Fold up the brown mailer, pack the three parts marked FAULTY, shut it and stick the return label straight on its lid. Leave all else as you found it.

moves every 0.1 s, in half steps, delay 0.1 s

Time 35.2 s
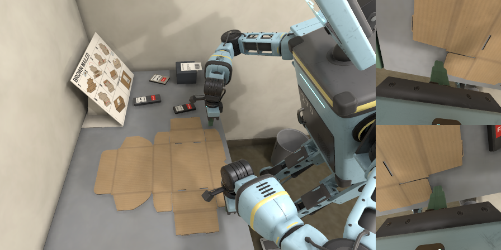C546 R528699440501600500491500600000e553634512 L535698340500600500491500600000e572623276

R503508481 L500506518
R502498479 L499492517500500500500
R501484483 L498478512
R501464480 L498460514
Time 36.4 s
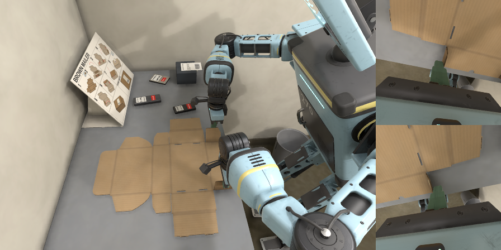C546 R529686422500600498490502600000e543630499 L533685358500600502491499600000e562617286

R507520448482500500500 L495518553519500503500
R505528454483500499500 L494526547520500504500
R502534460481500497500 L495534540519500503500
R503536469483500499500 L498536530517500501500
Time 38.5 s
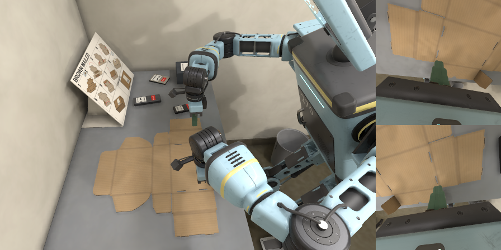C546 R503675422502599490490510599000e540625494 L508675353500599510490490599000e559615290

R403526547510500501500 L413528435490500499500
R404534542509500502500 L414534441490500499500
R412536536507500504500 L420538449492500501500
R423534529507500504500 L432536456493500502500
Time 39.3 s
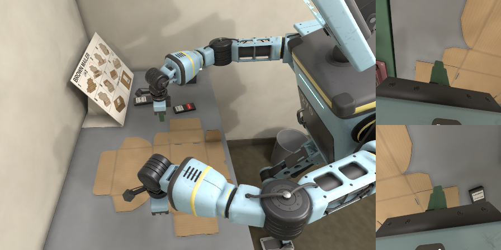C546 R472686435501600500490501600000e535626479 L480685334500600500490500600000e551619305

R500500500502500501500
hold
R498508499 L499508502
R496542489 L497542500
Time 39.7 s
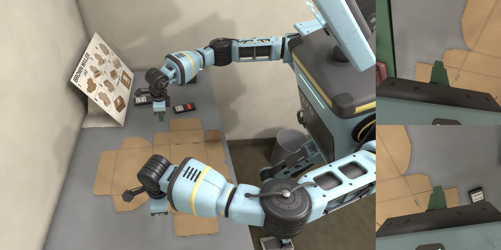C546 R472686435500600500490500600000e535626479 L480685334500600500490500600000e551619305

R494576479 L496574499
R496572483 L497572500
R498544493 L497546503
R501518490 L498518512
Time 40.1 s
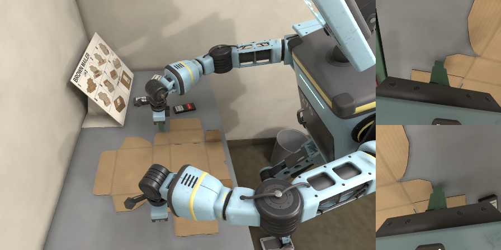C546 R471699432501600500490500600000e535632473 L479698334500600500490500600000e550626308

R503504481 L499502520
R503492481500498500500 L499492517
R503478484 L498478512
R502460479 L499460520
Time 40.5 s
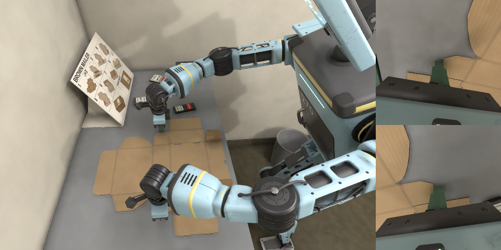C546 R471700431500600501490499600000e535632471 L479699336500600499490501599000e550627310

R504452470 L500452528
R506452458 L498452540
R507460448 L494460550
R507472438 L493472562
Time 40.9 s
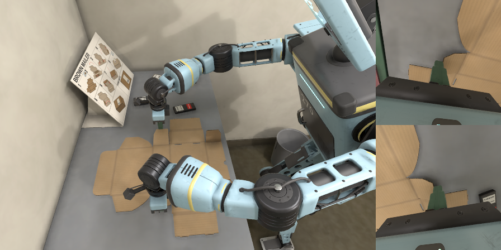C546 R471690428500600502490498600000e534628470 L479689339500600498490502599000e549622310

R508486431 L492486569506500500500
R506500434490500499500 L493498564510500501500
R506500440483500499500 L492498559516500503500
R508510444481500497500 L495510556519500503500
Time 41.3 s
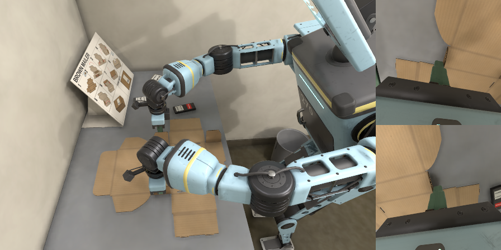C546 R473686413500600497490503599000e534626462 L477685353500600504490496599000e546621318

R505520447480500499500 L495520553519500503500
R503528453480500499500 L494528547519500503500
R505534460483500499500 L495532540519500503500
R503534469484500500500 L497534531517500501500
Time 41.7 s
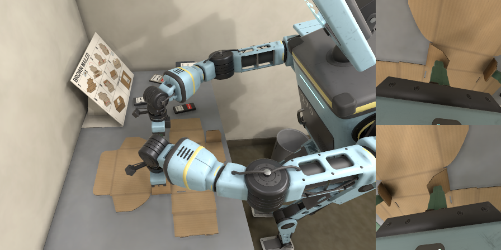C546 R474690403502599484490516598000e535629459 L476689363498599516490484598000e546625321

R504534477486500498500 L498534524514500502500
R500528487 L498528514
R501520493 L498520506
R500508497 L499510502
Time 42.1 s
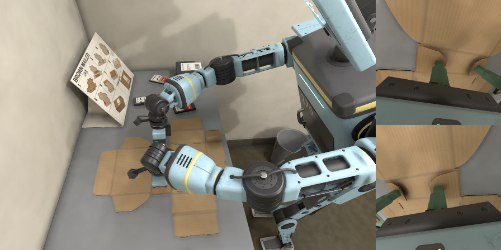C546 R475697398503597475491526596000e536634455 L476696369497597525490474596000e547630324

hold
hold
R502462501503500500500 L501460498498500499500
R500418506504500501540 L502416494496500499540
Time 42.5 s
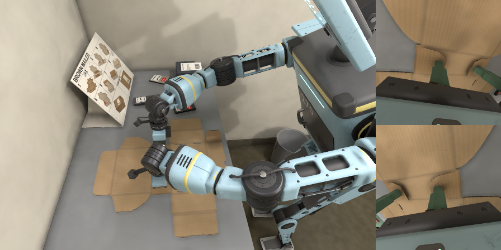C546 R475697397503597475491525596000e535633456 L476696369497597525490475596000e547629323

R503398518506500502540 L507398482492500501540
R513414532507500504540 L520414473490500502540
R523444556508502506540 L535444449491498505540e520458420
R532476580508502509540 L549476429492498506540
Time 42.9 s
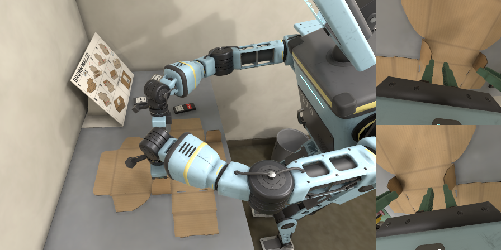C546 R477677403500598480490520597039e534625469 L478676364495598519491480598036e548618311

R539498590506502508540 L558496421492498506540
R543508591508500506540 L563506419492498506540
R547518590507500501535 L566518422493500499538
R551530585508500494500 L569530427494502492500
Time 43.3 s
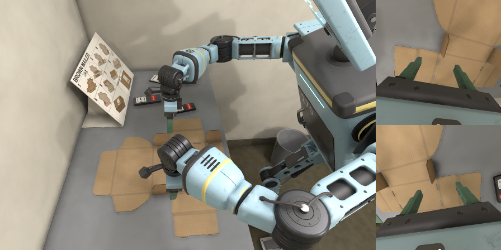C546 R485676422493599486490514599097e539626492 L491675347490599513490486599094e559616290

R549536578509498489500 L567534436495502488500
R546534567507498488500 L558532444495500488500
R534526547505500491500 L541524461495500491500
R518514525504500495500 L522514480
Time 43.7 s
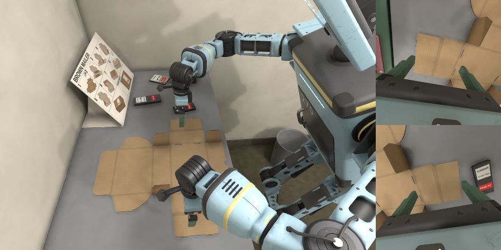C546 R496683438499600491490509599110e545628504 L505682333497600508490491599110e567618280

R507506511 L509506492500500497500
hold
hold
R500500500 L500500500
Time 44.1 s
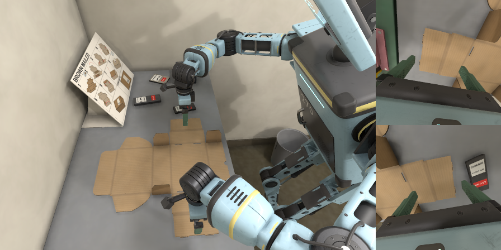C546 R497685440501600492490508599110e546629505 L506684331499600508490492599110e567618280

R500506500e498496499 L500506500
R504542495e503510500 L498542499500502500500
R508582494500502500500 L498582499
R508580494 L499578502498502499500
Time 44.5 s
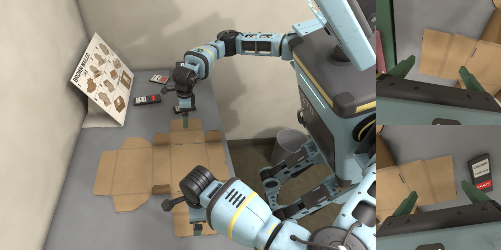C546 R498691440501600492490508599110e546629504 L506690331499600508490492599110e567620280

R502546494 L499546504
R499518489 L499520510e494502508
R501508483 L500506518
R502496479 L499494520
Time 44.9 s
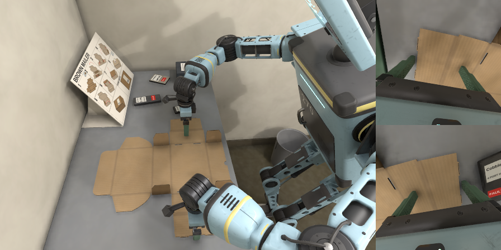C546 R499699438500600494491506599110e546634502 L506698333499600506491494599110e565624283

R503482481 L498480514
R502464479 L499462517
R505452475 L499452526
R504452467 L497452534
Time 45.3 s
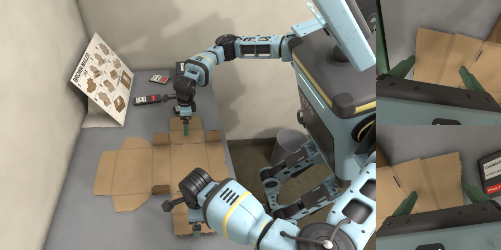C546 R499694437501600495491505599110e545633501 L506693334499600505491495599110e565623283

R504458461 L496458539
R506464453 L497464547
R506468443 L496470554
R507480433 L494480566
